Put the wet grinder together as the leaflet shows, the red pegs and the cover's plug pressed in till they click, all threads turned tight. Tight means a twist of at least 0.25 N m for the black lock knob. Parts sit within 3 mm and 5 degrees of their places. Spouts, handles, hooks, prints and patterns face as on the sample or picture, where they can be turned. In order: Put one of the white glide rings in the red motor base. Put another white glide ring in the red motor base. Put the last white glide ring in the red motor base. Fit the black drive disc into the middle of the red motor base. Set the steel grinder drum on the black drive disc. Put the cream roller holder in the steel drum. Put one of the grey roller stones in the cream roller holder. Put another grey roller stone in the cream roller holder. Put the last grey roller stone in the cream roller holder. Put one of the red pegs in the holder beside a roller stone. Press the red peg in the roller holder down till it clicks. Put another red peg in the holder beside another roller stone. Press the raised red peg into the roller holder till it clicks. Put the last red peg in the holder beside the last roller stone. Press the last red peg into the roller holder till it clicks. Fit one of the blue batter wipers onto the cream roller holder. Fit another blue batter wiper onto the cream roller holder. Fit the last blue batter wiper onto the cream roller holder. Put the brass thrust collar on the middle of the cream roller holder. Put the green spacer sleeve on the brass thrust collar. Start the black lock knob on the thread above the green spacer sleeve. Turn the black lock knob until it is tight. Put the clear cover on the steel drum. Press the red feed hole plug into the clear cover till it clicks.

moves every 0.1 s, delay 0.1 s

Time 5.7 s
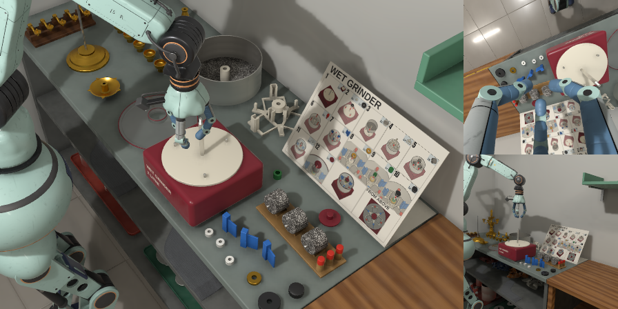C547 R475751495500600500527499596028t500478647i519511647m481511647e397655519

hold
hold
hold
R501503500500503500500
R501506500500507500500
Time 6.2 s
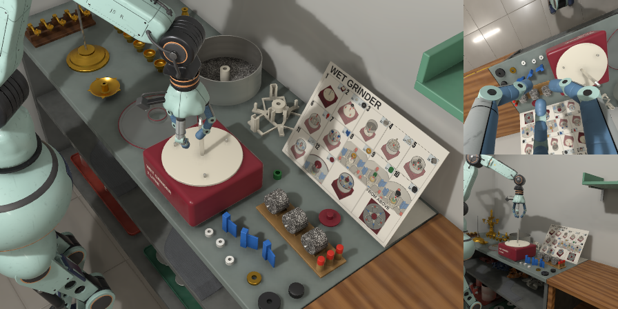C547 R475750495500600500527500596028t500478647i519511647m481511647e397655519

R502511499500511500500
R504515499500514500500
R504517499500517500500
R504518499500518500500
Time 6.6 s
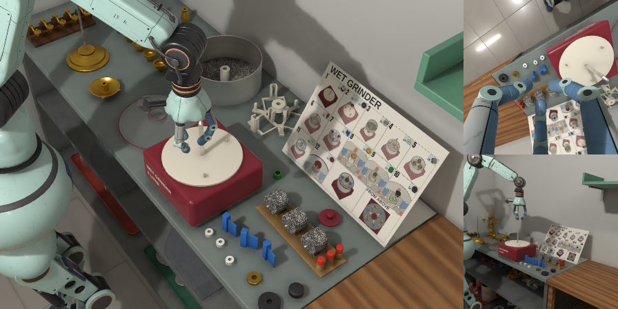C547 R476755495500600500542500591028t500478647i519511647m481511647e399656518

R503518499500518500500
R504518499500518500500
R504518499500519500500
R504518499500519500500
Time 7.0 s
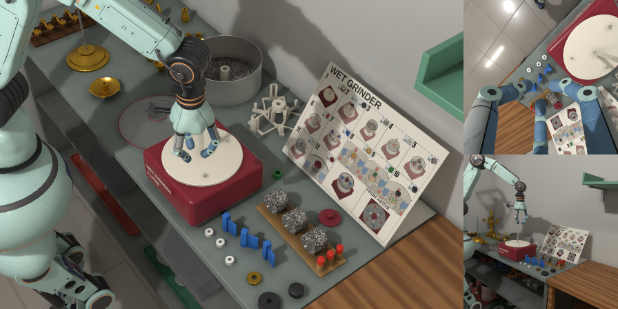C547 R478763494500600500565500576028t500478647i519511647m481511647e404658517

R504518498500518500500
R504518499500518500500
R504519499500519499500
R504519499500518499500
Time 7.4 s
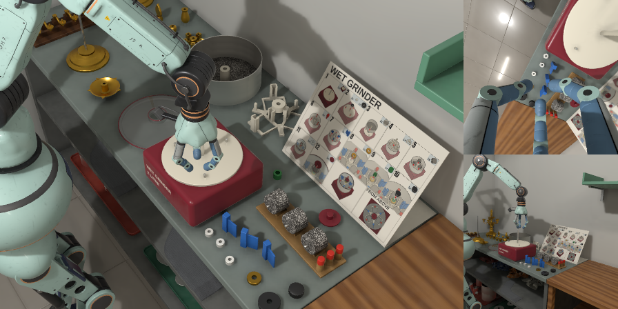C547 R479771494500600500584500555028t500478647i519511647m481511647e409661516

R504518499500518500500
R504518499500518500500
R504518499500518500500
R504518499500518500500
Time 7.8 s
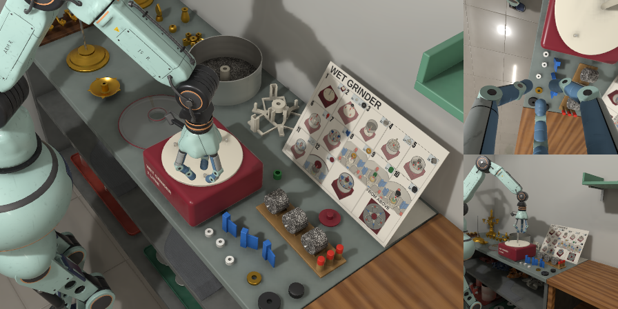C547 R481779493500600500596500529028t500478647i519511647m481511647e414664514

R504518499500519500500
R504518498500519500500
R504518498500518500500
R504518499500518499500
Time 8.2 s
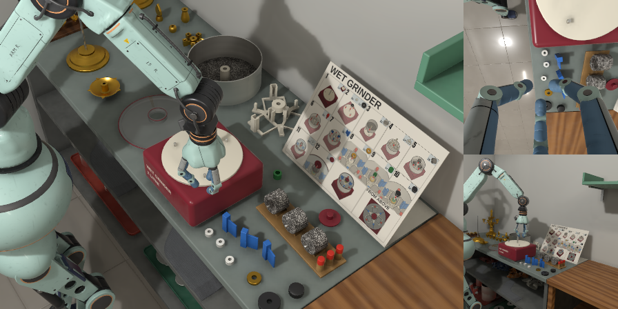C547 R483788493500600500600500501028t500478647i519511647m481511647e419668513

R504518499500518500500
R504518499500518500500
R504518499500518500500
R504519499499519500500
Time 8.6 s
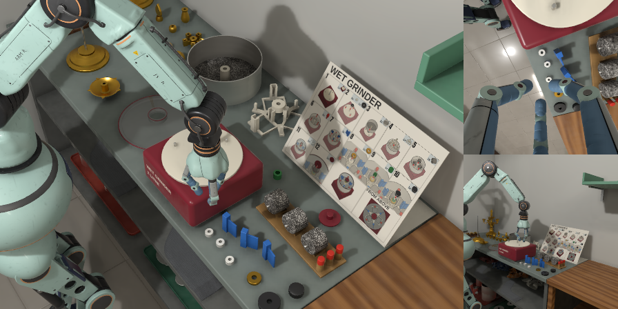C547 R484796492500600501596500473028t500478647i519511647m481511647e424672511

R504518498499519500500
R504518498500518499500
R504518499500518499500
R504519499500518500500
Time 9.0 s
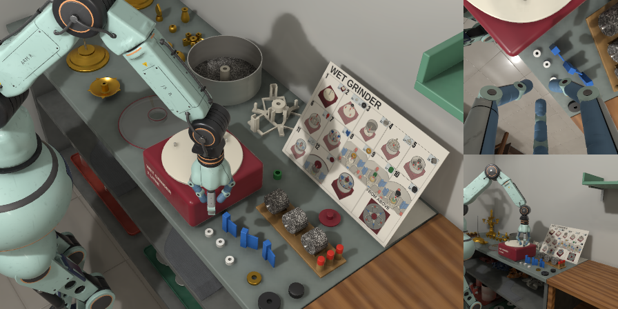C547 R486804491500600500585500447028t500478647i519511647m481511647e429677510

R504518499500518500500
R504518498500518500500
R504518498500518500500
R504518499500519499500
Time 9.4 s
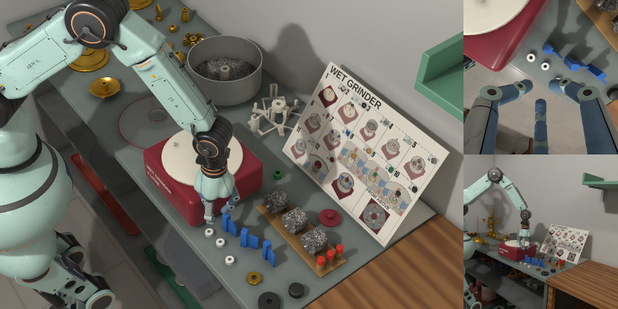C547 R488812491500600500567500426028t500478647i519511647m481511647e434682509

R504518499500519499500
R504519499500518500500
R504518499500518500500
R504518499500518500500
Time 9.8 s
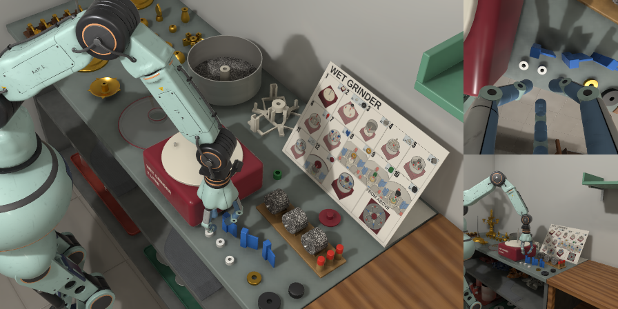C547 R490820490500600500543500410028t500478647i519511647m481511647e439688508

R503516499500516500500
R503515499500514500500
R502513499500509499500
R501511500
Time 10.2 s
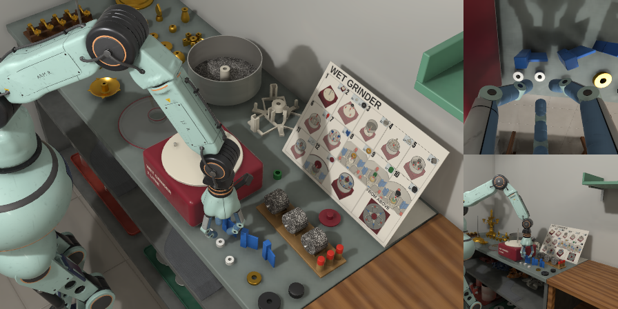C547 R491827490499600500519500402028t500478647i519511647m481511647e443694506

R500507500
R500502500500500500500
hold
hold
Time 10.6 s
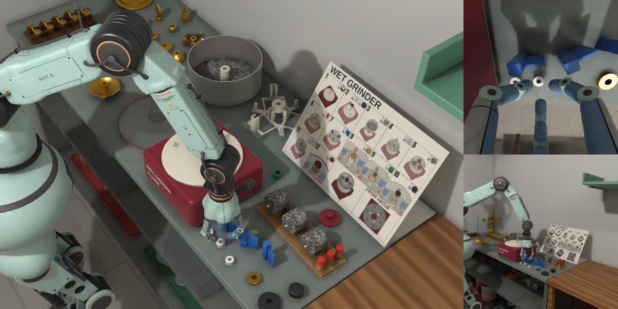C547 R491831490500600500516500401028t500478647i519511647m481511647e444696506

R498509501
R497517501
R498519501
R499516501
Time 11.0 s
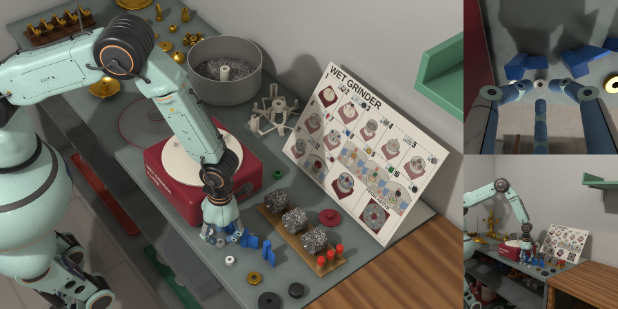C547 R490835490500600500516500401028t500478647i519511647m481511647e445698506

R499514501
R500512500
R500507500
hold
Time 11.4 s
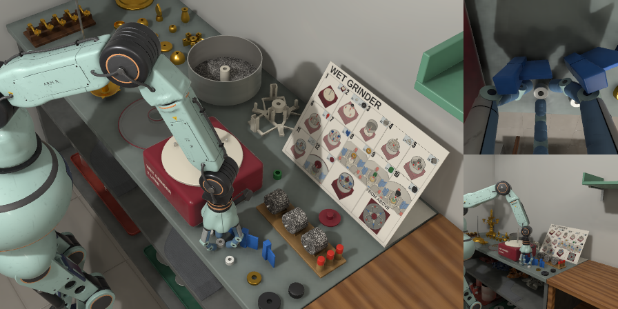C547 R490841490500600500516500401028t500478647i519511646m481511647e447703505

R500501500
hold
Rt500505500i496498500m504498500
R500500500
R500499500t500505500i496498500m504498500
Rt500505500i496497500m504498500
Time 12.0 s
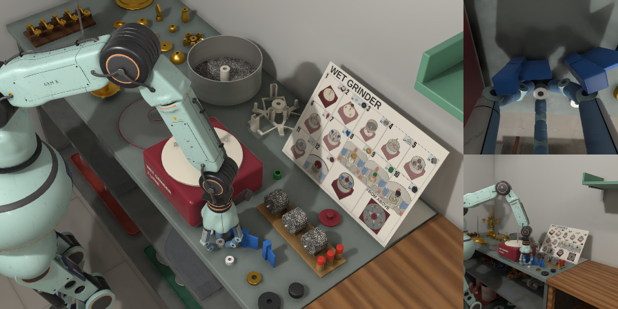C547 R490841490500600500516500401022t500482647i517510647m483510647e447703505

Rt500501500i499500500m501500500
Rt500505497i493496496m507496496
Rt500509495i487493493m513492493
R500498500t500513493i483491490m516490490
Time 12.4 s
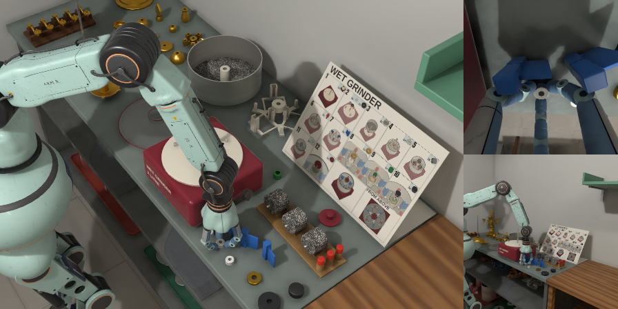C547 R490841490500600500516500401018t500484647i515509647m485509647e447703505

R500490500t500512494i484491491
R500480501m515491491
R500469507500499500500
R500460515500498500500
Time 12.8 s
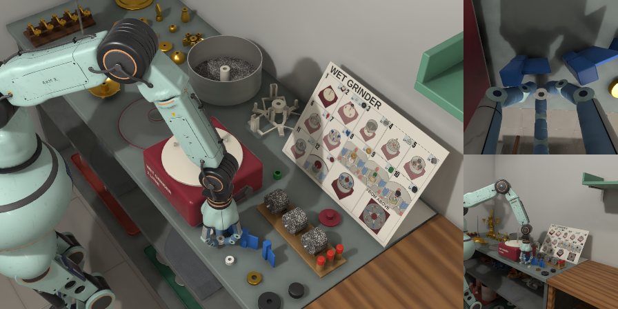C547 R490836490500600500516500401016t500485646i514508646m486508646e446699506

R501456521499498500500
R501454525500498501500
R501456529500498501500
R501459533500498501500
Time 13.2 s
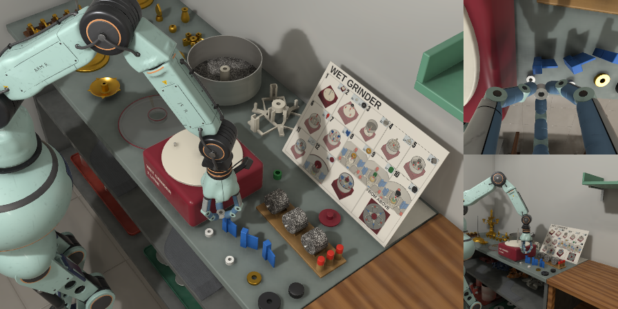C547 R491817499501600500519500402016t500485646i514508646m486508646e438686513

R502465539500497500500
R503473545
R503484549501498501500
R503492551501497501500
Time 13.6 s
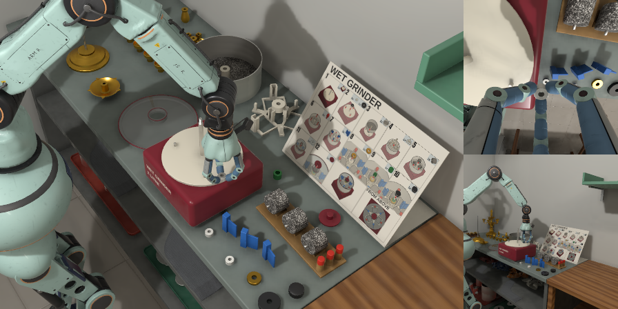C547 R492802516501600499523499403016t500485646i514508646m486508646e430676522

R504498552
R504501553500498500500
R503502548500498500500
R502502543501498500500
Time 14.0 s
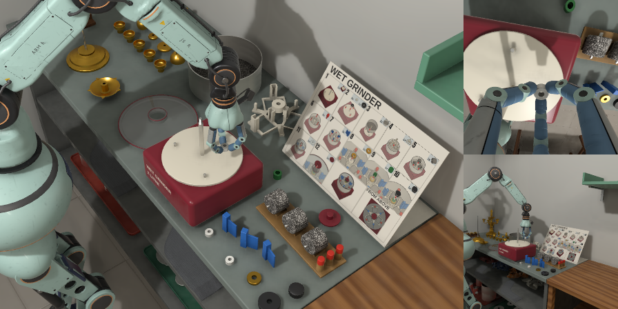C547 R494800539500600499526499403016t500485646i514508646m486508646e430677533

R502502532
R502501521
R501500509
R500500502
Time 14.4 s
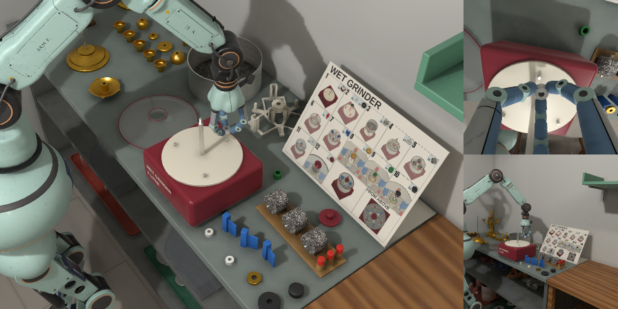C547 R495801553500600500528500404016t500485646i514508646m486508646e431679540

Ri484492491m514490492
hold
R500501500
R500507500
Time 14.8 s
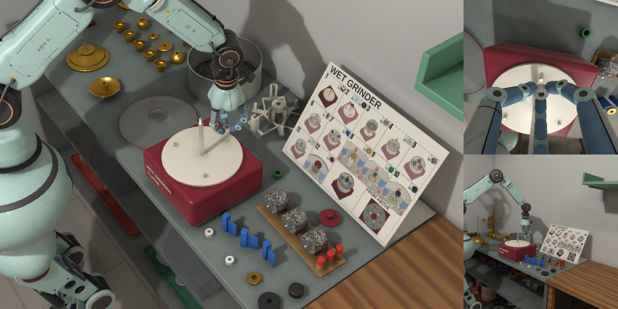C547 R495801554500600500528500404016t500485646i514508646m486508646e431680540

R500514500
R500516500
R500514500
R500512500
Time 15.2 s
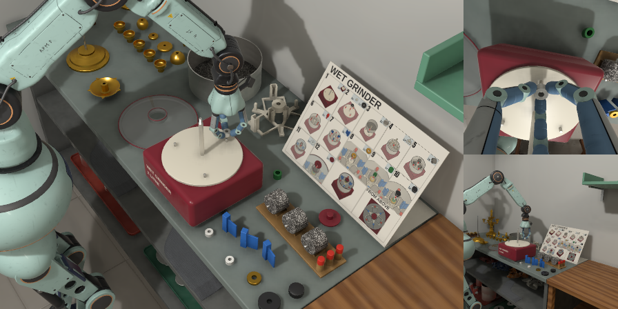C547 R495805554500600500528500404016t500485646i514508646m485508646e433682541

R500509500
R500507500
R500507500
R500505500
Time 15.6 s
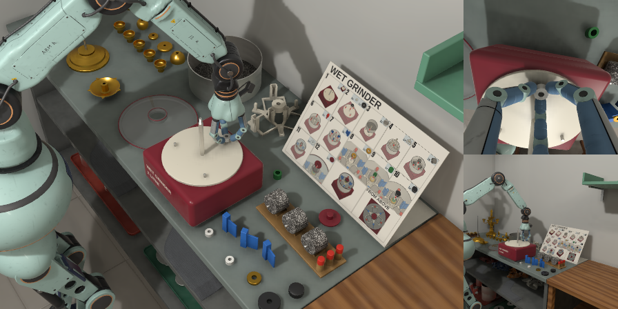C547 R495810554500600500528500404016t500485646i514508646m485508646e435684541

hold
hold
Rt500506497i492495496m508496496
Rt500501500i499500500m501500500
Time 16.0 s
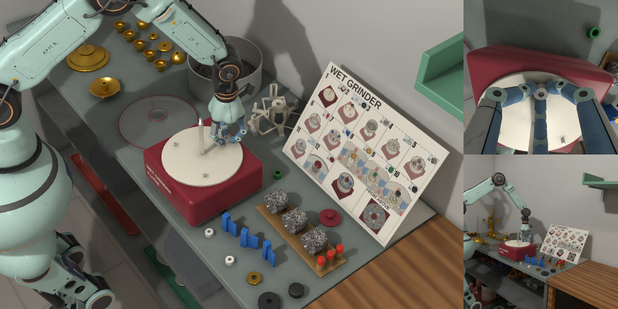C547 R495811554500600500528500404016t500485646i514508646m485508646e435685541

Rt500498500i502501500m498501500
Rt500496500i503502500m496502500
Rt500489500i509505500m491505500
Rt500475500i521512500m479512500
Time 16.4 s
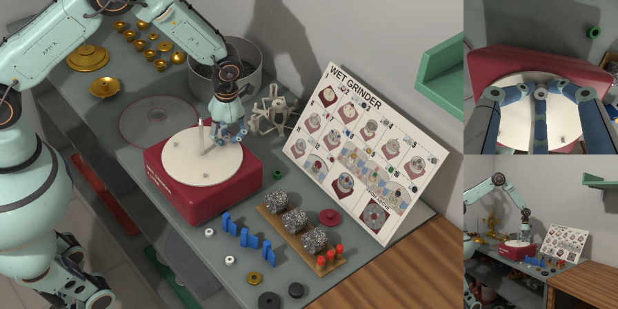C547 R495811554500600500528500404022t500482646i516510646m483510646e435685541

Rt500474499i523513499m478513499
Rt500479499i520511499m481511499
Rt500497500i510506499m491505499
Rt500505501i498499501m502499501
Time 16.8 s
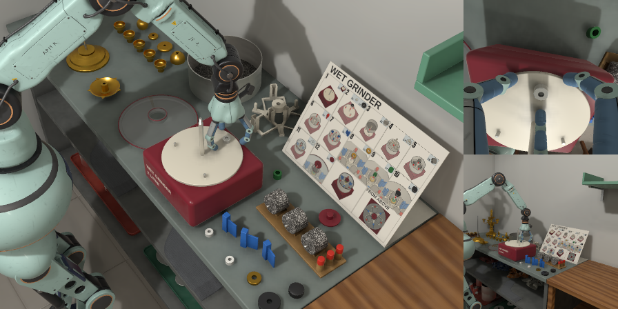C547 R495811554500600500528500404076t500453646i540523645m460523645e435685541

Rt500507501i493496501m506496501
Rm507496501
Rt500504500i495497500m506497500
Rt500510498i489494498m512493498
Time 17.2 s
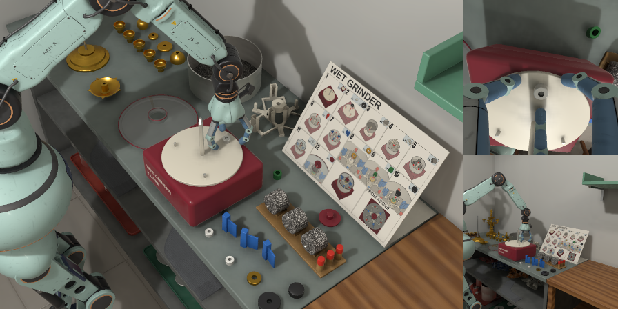C547 R494811554500600500528500404064t500461647i535520646m465520646e435685541

R501496500500499500500t500514496i483490495m517490495
R501488499500498500500t500497501i502501501m498501501
R502485495501495499500
R503488489503489498500t500491502
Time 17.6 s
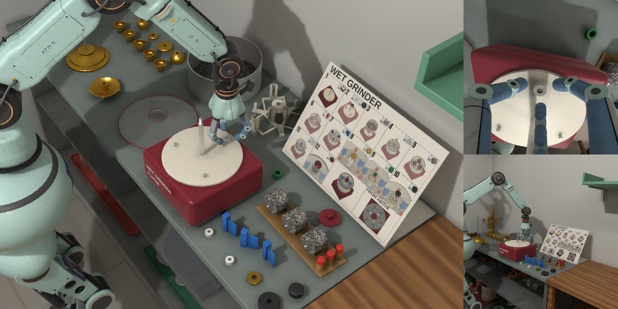C547 R495808554500600500530500405048t500467646i527516645m473515645e434684541

R505490485504484498500
R506491483503482498500
R506491482503482498500
R506491483504482498500
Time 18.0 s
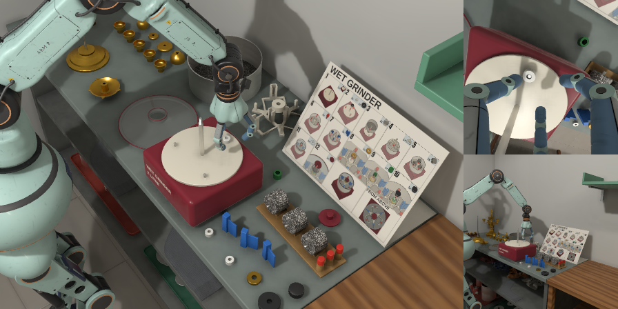C547 R497803547503600505552503415061t500461647i533519647m467519647e432680536

R507491483504481497500
R507491482504481497500
R506491483504481498500
R507490483504481498500
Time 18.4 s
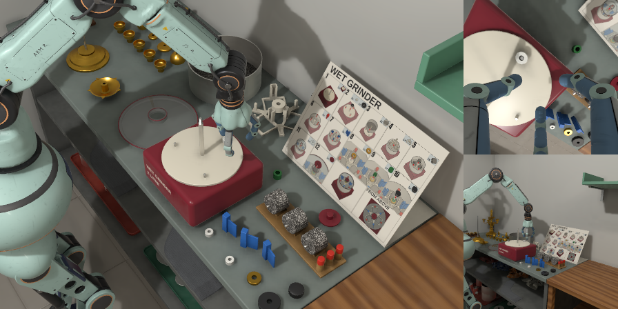C547 R500799540504599513574505433061t500461647i533519647m467519647e432679530

R507490483503482497500
R507491483503482497500
R506492483504481498500
R506493482504481497500
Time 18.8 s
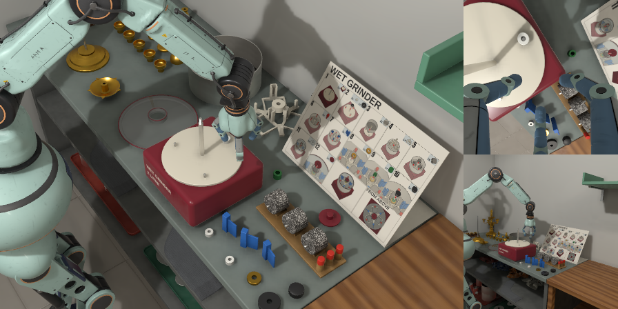C547 R503795532504598519590505456061t500461647i533519647m467519647e432678525

R504495483503481496500
R502496484503481496500
R500498484503482496500
R499501484503483495500
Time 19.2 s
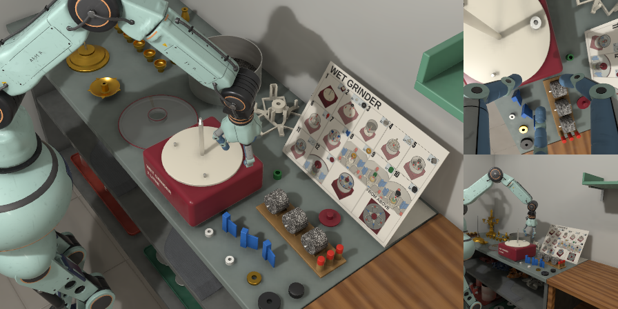C547 R504793525503597525599501484061t500461647i534519647m467519647e433679520

R497503485503482494500
R495505485504482494500
R493508486504483493500
R492510486503483492500
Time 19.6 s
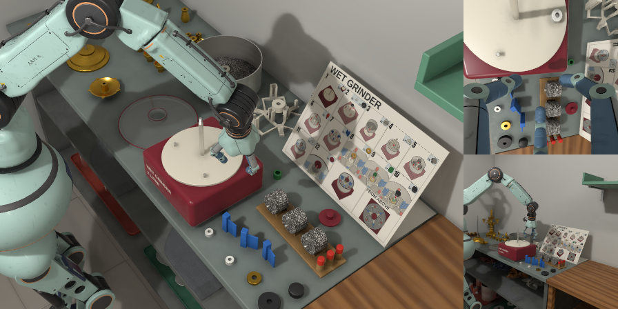C547 R503794518504595531599493511061t500461647i534519647m467519647e433680515

R491511486503483492500
R490512486503483492500
R490512485503482492500
R490512486503482492500
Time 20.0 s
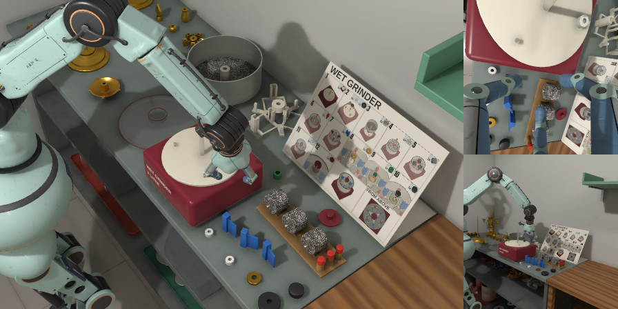C547 R499799512507593537592480535061t500461647i534519647m467519647e433681509

R490512486504483492500
R490512486504483492500
R490512486503483492500
R490511486503483492500
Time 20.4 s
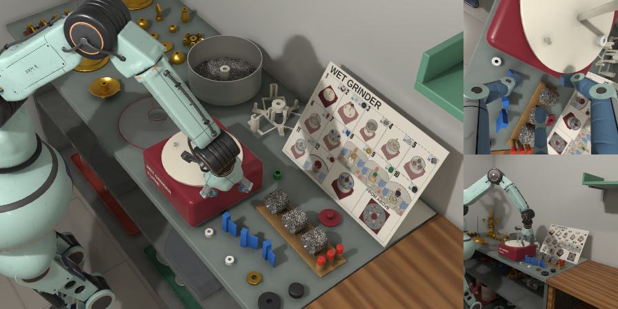C547 R494804506507590544576467556061t500461647i534519647m467519647e434683503

R491511486503483492500
R491512486503482492500
R490512486503483492500
R490512486503483492500
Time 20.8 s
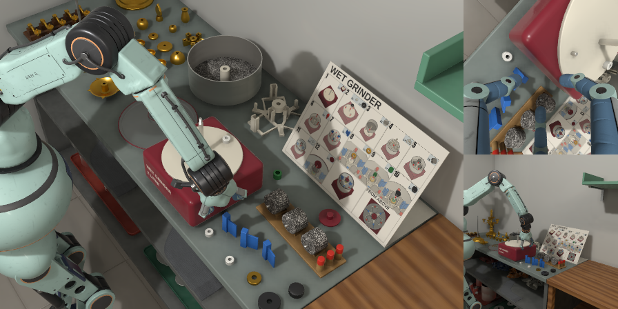C547 R490809501506587550554456571061t500461647i534519647m467519647e436688497

R490512486503483492500
R491512486503483492500
R492513487504483492500
R492514488504483492500
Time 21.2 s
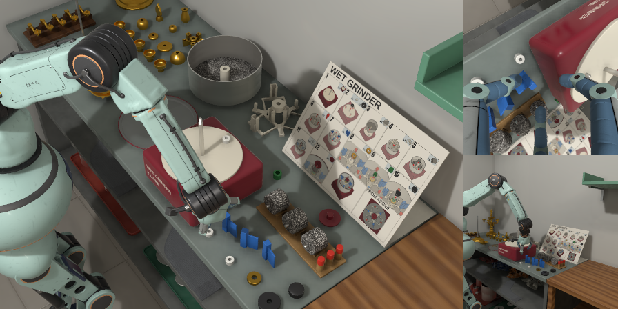C547 R485815495503583555528447580061t500461647i534519647m467519647e437693490

R495514492503485492500
R497515496503487492500
R499515499502490493500
R500514500501495496500
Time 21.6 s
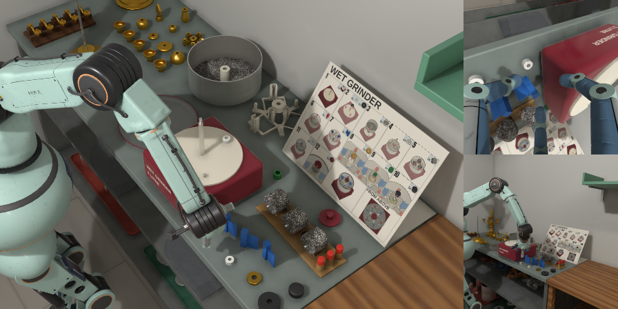C547 R483821492500580560504440580061t500461647i534519647m467519647e439700485

R501510500
hold
hold
hold
Rt500504502i495497500m505497500
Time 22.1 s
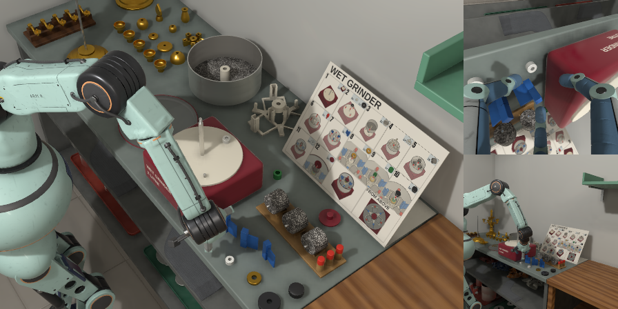C547 R483824492500580560501440580061t500461647i534519647m467519647e440703484

Rt500506501
Rt500513497i495497500m505497500
Rt500515495i495497500m505497500
Rt500515495i495497500m505497500
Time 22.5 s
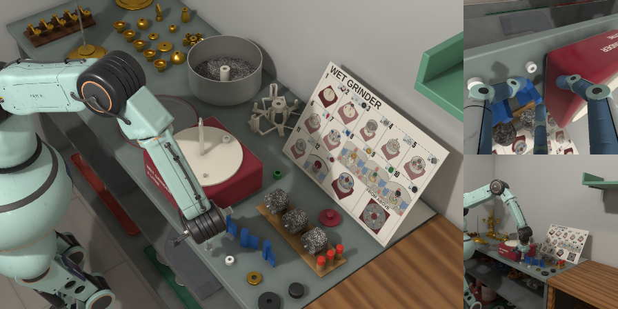C547 R483824492500580560501440580047t500471646i528516647m472516647e440703484

Rt500514494i495497500m505498500
Rt500514493
Rt500513493
Rt500511494
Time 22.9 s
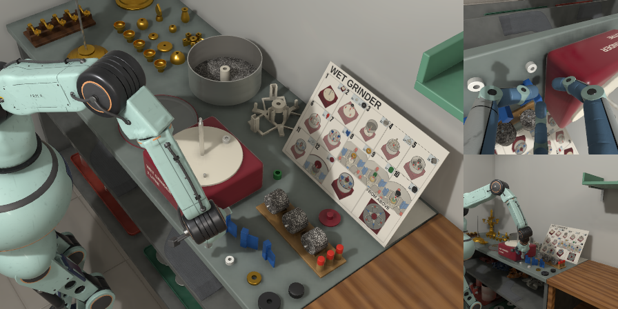C547 R483824492500580560501440580026t500490638i523513647m477514647e440703484

Rt500510494
Rt500509495
Rt500508495
Rt500508495
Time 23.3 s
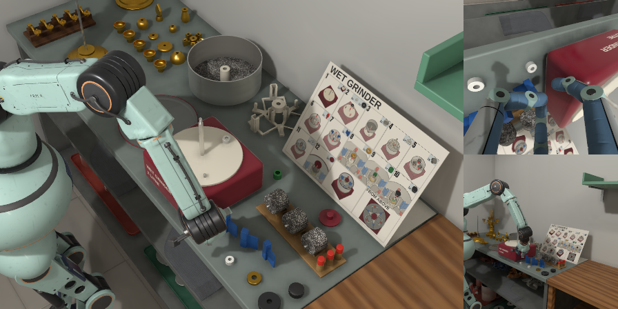C547 R483824492500580560501440580021t500503631i523513647m477514647e440703484

Rt500507495
Rt500509489
Rt500509492
Rt500508492
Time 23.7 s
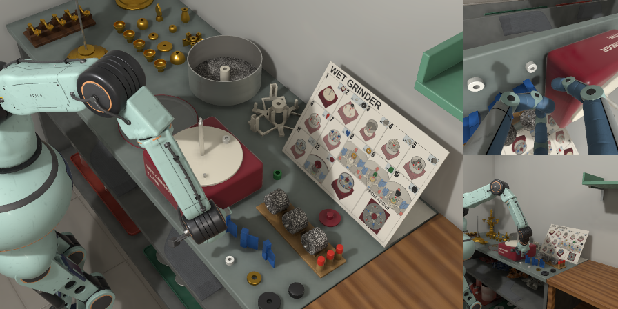C547 R483824492500580560501440580028t500514621i523513647m477514647e440703484

Rt500508492
R500501501t500507492
R500506504t500506492
R500510507t500504494
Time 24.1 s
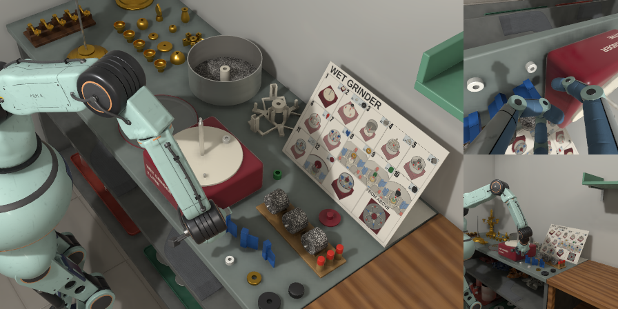C547 R483825492500580560501440580035t500524612i523513647m477514647e441703484

R500511508t500502496
R500510507t500501497
R500506505t500501497
Rt500501497
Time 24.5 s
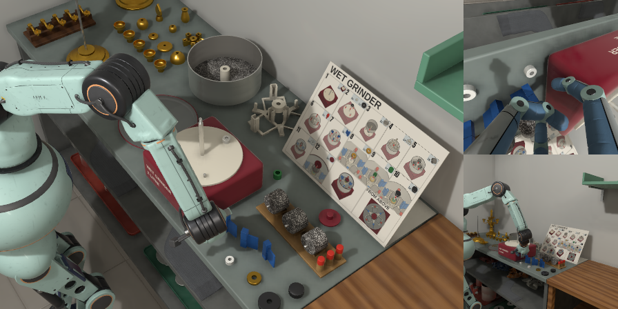C547 R483829495500580560501440580037t500527606i523513647m477514647e442706485

Rt500501497
Rt500500497
R500502500t500500497
R499510499t500500499
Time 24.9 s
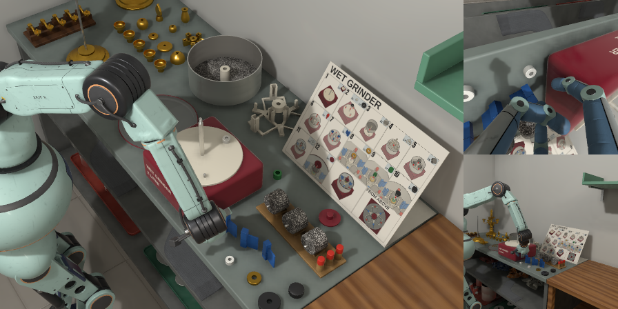C547 R483829496500580560501440580038t500528602i523513647m477514647e442706485

R498518498
R499521498t500501502
R499521499
R499518500
